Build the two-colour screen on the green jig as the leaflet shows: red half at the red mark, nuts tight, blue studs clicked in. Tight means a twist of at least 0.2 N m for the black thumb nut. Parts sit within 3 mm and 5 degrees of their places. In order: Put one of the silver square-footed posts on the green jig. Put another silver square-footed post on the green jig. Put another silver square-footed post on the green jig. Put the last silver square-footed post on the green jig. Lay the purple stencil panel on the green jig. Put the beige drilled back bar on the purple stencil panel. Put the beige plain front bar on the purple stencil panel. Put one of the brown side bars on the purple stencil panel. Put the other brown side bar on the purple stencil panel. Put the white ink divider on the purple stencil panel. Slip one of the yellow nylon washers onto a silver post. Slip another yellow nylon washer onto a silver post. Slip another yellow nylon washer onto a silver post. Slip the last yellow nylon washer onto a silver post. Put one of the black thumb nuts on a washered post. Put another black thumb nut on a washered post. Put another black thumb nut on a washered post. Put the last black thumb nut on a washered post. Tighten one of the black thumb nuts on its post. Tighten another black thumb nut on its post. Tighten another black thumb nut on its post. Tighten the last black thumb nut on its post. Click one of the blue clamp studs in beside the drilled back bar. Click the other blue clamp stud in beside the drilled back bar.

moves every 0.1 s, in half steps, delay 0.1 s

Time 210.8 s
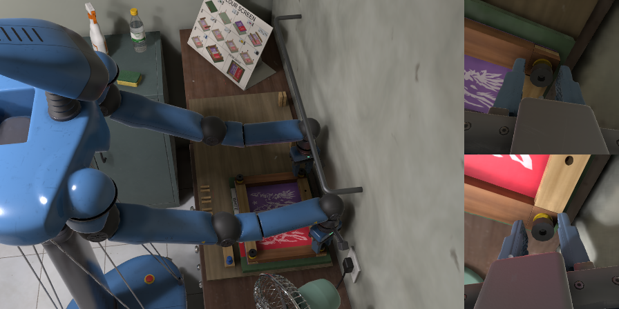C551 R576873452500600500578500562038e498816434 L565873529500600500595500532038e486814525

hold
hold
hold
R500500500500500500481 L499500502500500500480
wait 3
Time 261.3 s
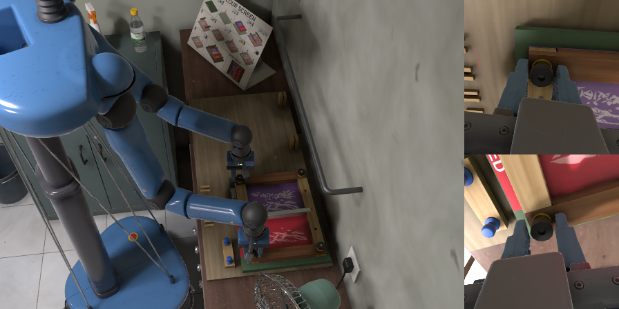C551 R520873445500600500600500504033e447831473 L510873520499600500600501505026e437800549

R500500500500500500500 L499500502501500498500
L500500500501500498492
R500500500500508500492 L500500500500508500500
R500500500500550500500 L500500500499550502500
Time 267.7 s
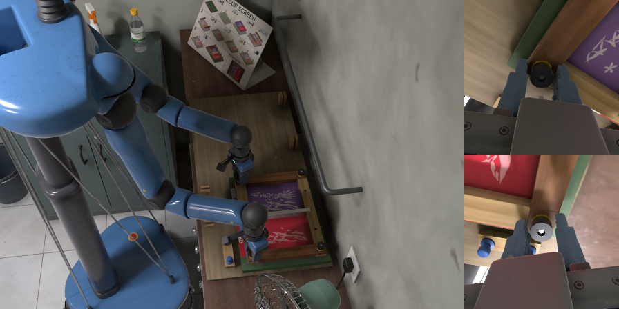C551 R520874445500600500561500421033e447831473 L510874521500600500561501421033e436801549

R500498500498382499500 L499500502501382498500
R500500500500392500486 L500498500501392498486
R500500500500434500500 L498500499500434500500
R500498500500476500500 L500500500500476500500
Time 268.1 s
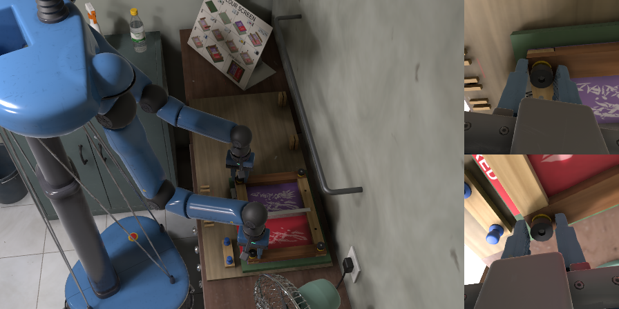C551 R520874445500600500600500495033e447831473 L509874521500600500600500495033e436801549

hold
R500500500
L500500500500500500494
R500500500500510500494 L500500500500508500500
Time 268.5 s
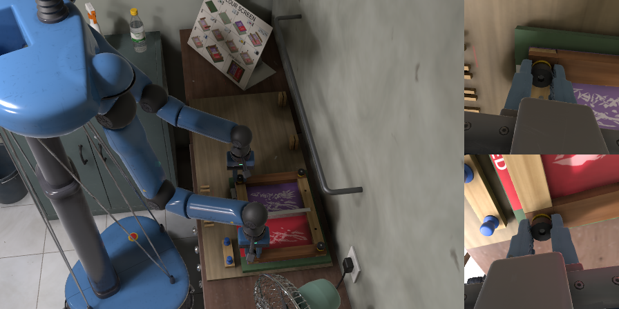C551 R520873445500600500600500506024e447831473 L510874521500600500600500506024e436801549

R500500500500550500500 L500500500500550500500
R500500500500594500500 L500500500500594500500
R500500500500614500500 L499500502499614502500
R500500500500616500500 L499500502499616502500
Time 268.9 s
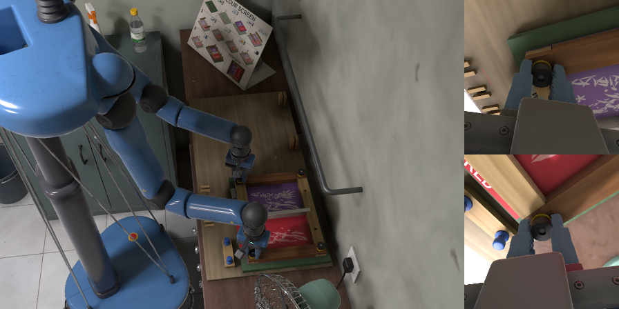C551 R520874445500600500591500459024e447831473 L510874521500600500591500459024e436801549

R500500500500616500500 L497500500500618500500
R500500500500618500500 L497500500500618500500
R500500500500618500500 L499500502500616503500
R500500500500616500500 L499500502500616503500
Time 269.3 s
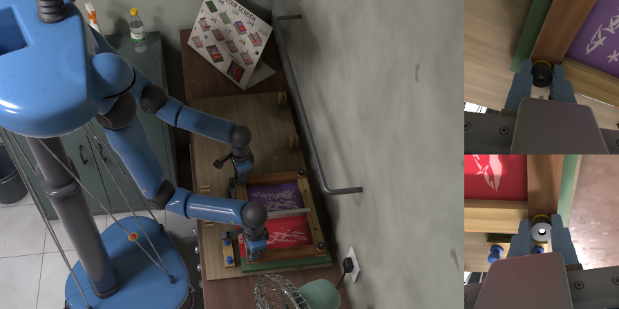C551 R520874445500600500525500403023e447831473 L510874521500600500526500403024e436802549

R500500500500618500500 L499500502500618500500
R500500500500618500500 L499500502500618500500
R500500500500616500500 L500500500500618500500
R500500500501616498500 L500500500500616500500
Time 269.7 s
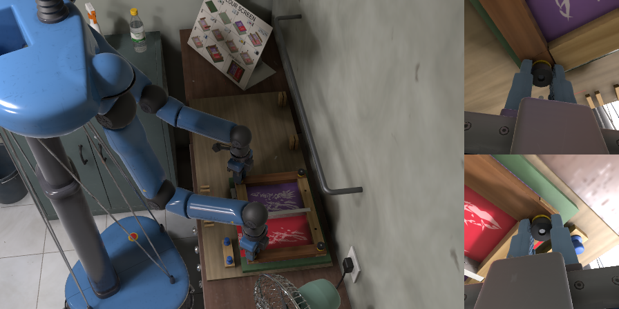C551 R520874445500600500440500420023e447831473 L510874521500600500441500420024e436801549

R500500500501618498500 L500500500500618500500
R500500500500618500500 L500500500500618500500
R502500501500618500500 L500500500499616502500
R502500501500616500500 L500500500499616502500
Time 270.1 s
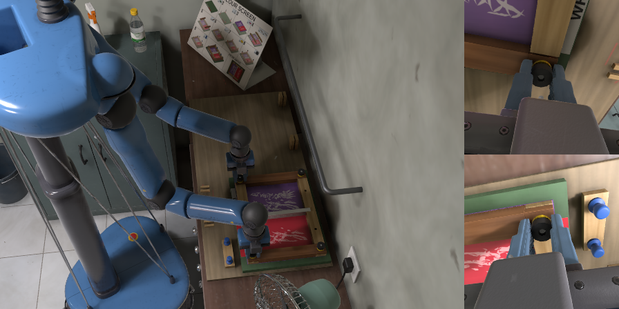C551 R520874445499600500400499496023e447831473 L510874521501600500400501496024e436802549

R502500501501616498500 L497500500500618500500
R500500500500618497500 L497500500500618500500
R500500500498618499500 L497500500502618501500
R500500500500616500500 L499500502500616503500
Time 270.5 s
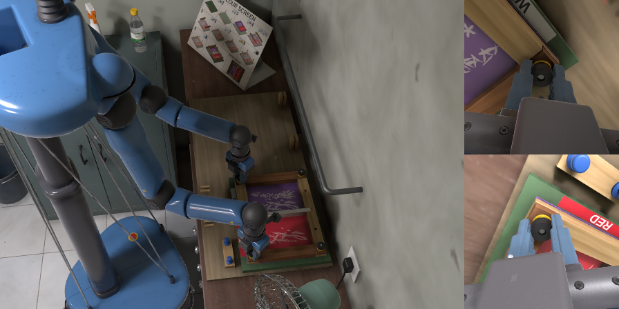C551 R520874445500600500434500576023e447831473 L510874521501600500434501575024e435802549

R500500500500618500500 L499500502500618503500
R500500500500610500510 L499500502500610500510
R500500500498568499500 L497500500500568500500
hold
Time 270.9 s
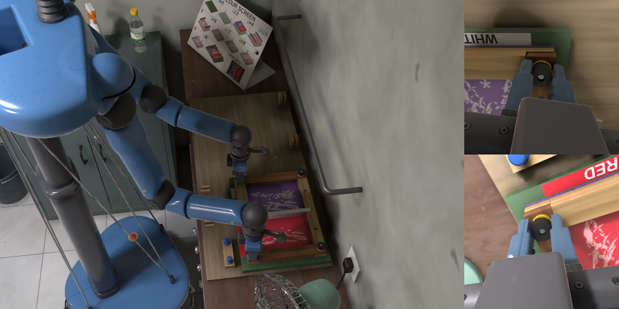C551 R520874445500600500510500599023e447831473 L510874521501600499510501599026e436802549

R500500500500504500500
L500498500500500500500
hold
R500500500500490500500 L500500500500492500500
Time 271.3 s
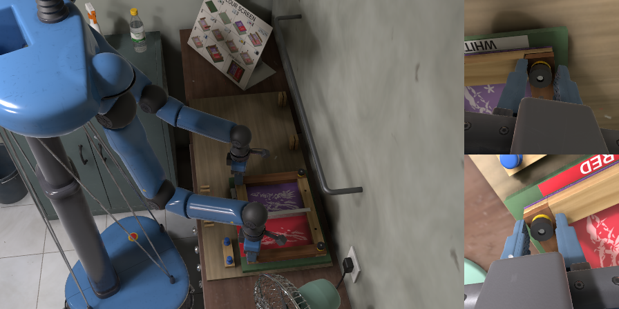C551 R520874445500600500515500599033e447831473 L509874521500600500515500599034e436802549

R500498500500450500500 L500500500500450500500
R500498500500406500500 L500498500500406500500
R499500502500386500500 L500498500500386500500
R499500502500384500500 L500500500500384500500
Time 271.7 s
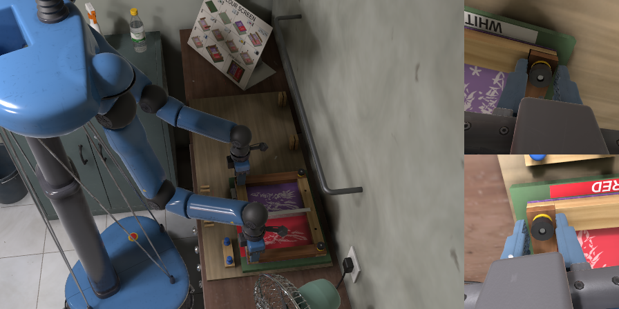C551 R520874445500600500467500594033e447831473 L509874521500600499467501594034e436802549

R500500500500384500500 L500500500500384500500
R500498500500382500500 L500500500503382500500
R500498500500382500500 L500500500503382500500
R500500500500382500500 L500500500500382500500
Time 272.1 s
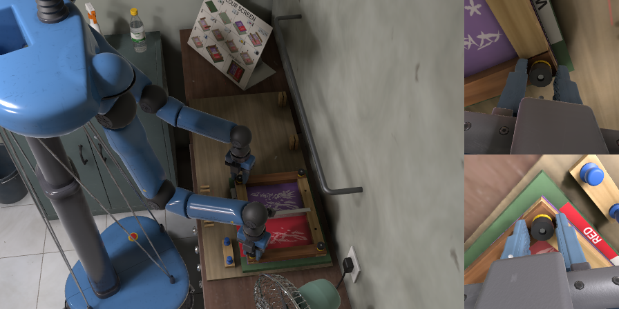C551 R520874445500600500406500533033e447831473 L510874521500600500406500533034e436801549

R498500499500384500500 L499498502500384500500
R498500499500384500500 L499498502501384498500
R500500500500382500500 L500500500501382498500
R500500500500382500500 L498500499500382500500
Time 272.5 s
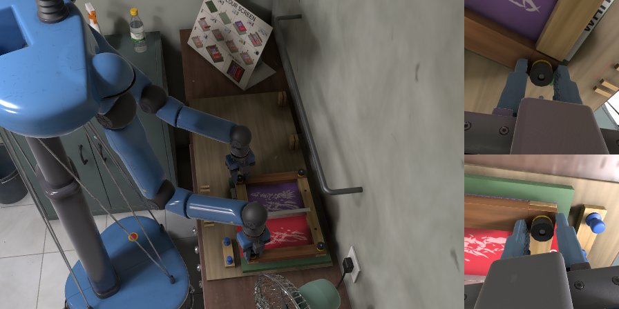C551 R520874445500600500415500448033e447831473 L509874521501600501415501448034e436802549

R500498500500382500500 L500498500500384500500
R500498500500384500500 L500500500500384500500
R500498500500384500500 L500500500500382500500
R499500502500382500500 L500498500501382498500
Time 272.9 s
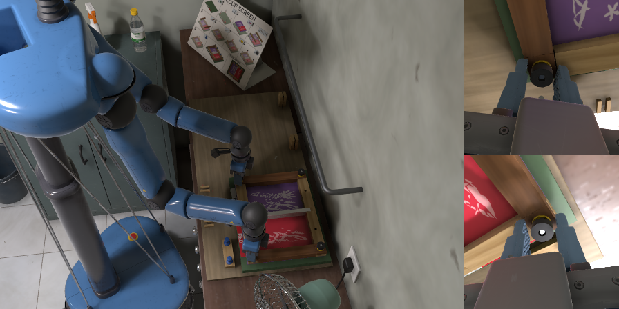C551 R520874445500600500487500401033e447831473 L509874521500600500488500401034e436801549

R499500502500382500500 L500498500501384498500
R500500500500384500500 L498500499500384500500
R500498500498384499500 L500500500500382500500
R500500500498384499500 L500498500500382500500
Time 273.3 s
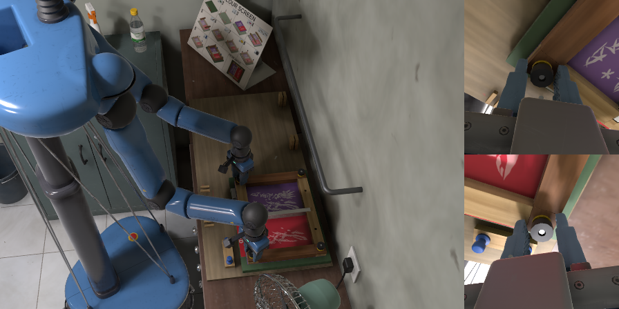C551 R520874445500600501569500428033e447831473 L509874521499600500569501428034e436801549

R500500500500382500500 L500500500501382498500
R498498499500390500485 L499500502501392498485
R498498499500432500500 L498500499500434500500
L500500500500476500500
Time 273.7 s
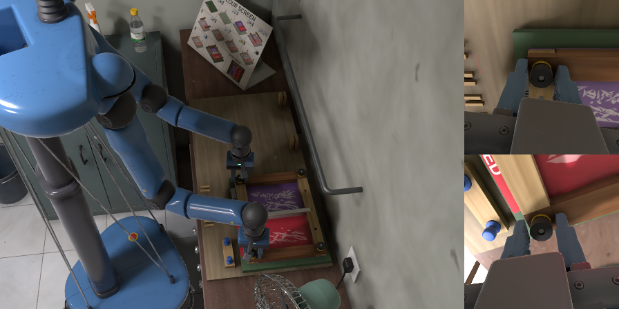C551 R520874445500600500600500502033e447831473 L509874521500600500600500502034e436801549

L500498500
hold
hold
R500500500500500500493
R500500500500500500504 L500500500500502500493
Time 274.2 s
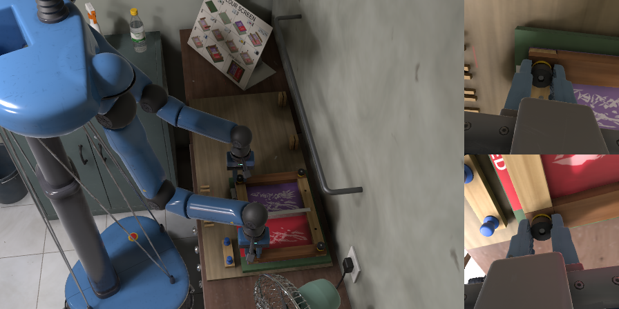C551 R520874445500600500600500506024e447831473 L510874521500600500600500506024e436801549

L500500500500502500504
hold
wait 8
R500500500500550500500 L498500499500548500500
R500500500500598500500 L498500499499598502500
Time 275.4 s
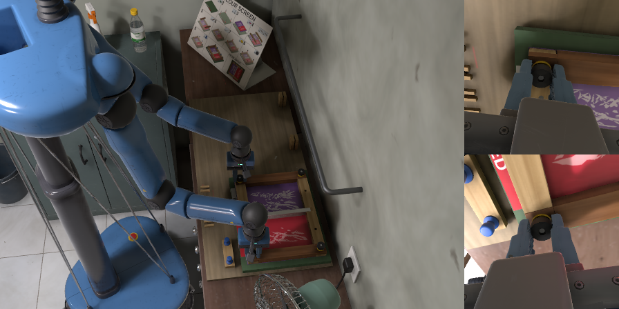C551 R520874445500600500600500506024e447831473 L510874521500600500600500506024e436801549

R500500500500616500500 L498500499499616502500
R500500500500616500500 L497500500499616502500
R502500501500616500500 L497500500499618502500
R502500501500618500500 L497500500499618502500
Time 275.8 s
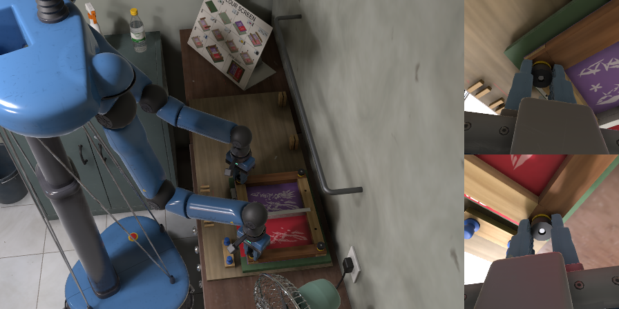C551 R520874445500600500573500431024e447831473 L510874521500600500573500432024e436801549

R500500500500618500500 L497500500500618503500
R498500499500618500500 L497500500500618503500
R498500499501618498500 L497500500500616503500
R499500502500618500500 L497500500500616500500
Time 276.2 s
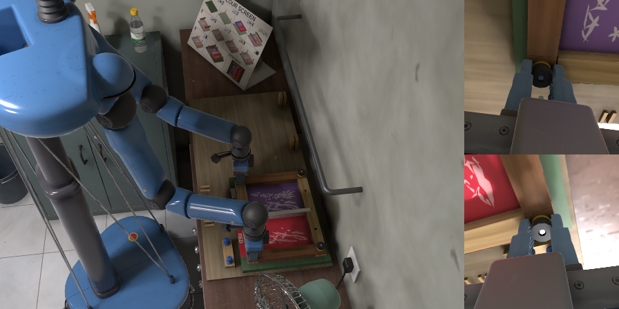C551 R520874445500600500492500400023e447831473 L510874521500600500492500400024e436801549

R499500502500618500500 L499500502500618500500
R499500502500616500500 L499500502500618503500
R499500502501616498500 L499500502500618503500
R499500502500618500500 L499500502500618500500
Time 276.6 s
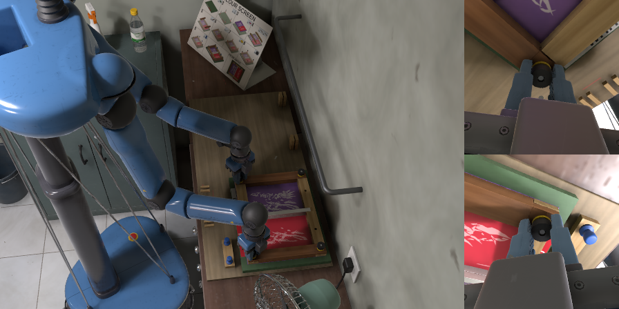C551 R520874445500600500417500444023e447831473 L510874520500600500417500444023e436801549

R499500502500618500500 L499500502500618500500
R500500503500618500500 L499500502499616502500
R502500501500618500500 L499500502499616502500
R502500501498618499500 L499500502500618500500
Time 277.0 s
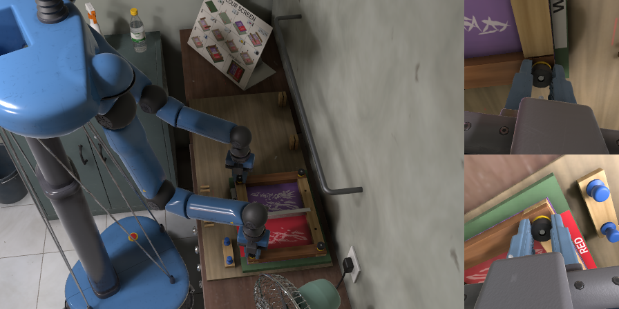C551 R520874445500600500404500529023e447831473 L510874520500600500404500529024e436801549

R502500501498616499500 L499500502500618500500
R502500501500616500500 L499500502499618502500
R502500501500618500500 L499500502499618502500
R502500501500610500510 L499500502500610500510
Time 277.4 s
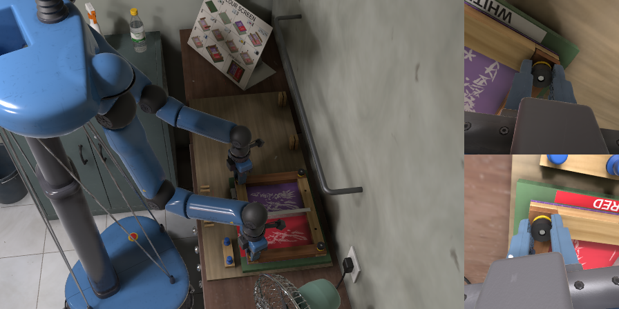C551 R520874445500600500462500593023e447831473 L509874521500600499462501593023e436801549

R503500500500568500500 L499500502500568500500
R503500500498524499500
hold
R499500502500492500500 L500498500500492500500
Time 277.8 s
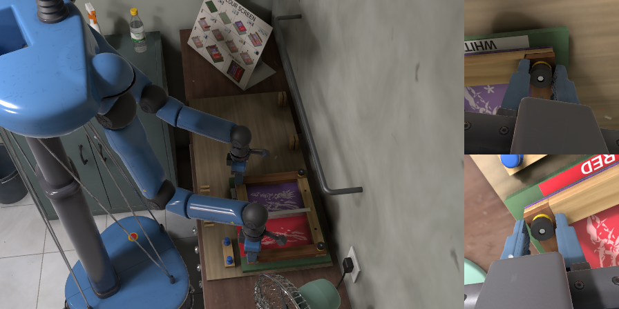C551 R520874445500600500515500599033e447831473 L509874521500600499514500599034e436802549

R499498502500454500500 L500498500500454500500
R498498499500414500500 L500498500500414500500
R498500499500396500500 L500500500500396500500
R500500500500392500500 L500500500500394500500
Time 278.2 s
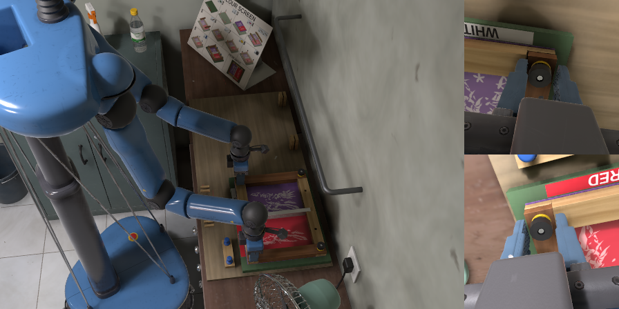C551 R520874445500600500481500598033e447831473 L509874521500600499480501598033e436802549

R500500500500392500500 L500500500503392500500
R500498500500394500500 L500500500503392500500
R500498500500392500500 L500498500500392500500
R500500500500392500500 L500498500500394500500
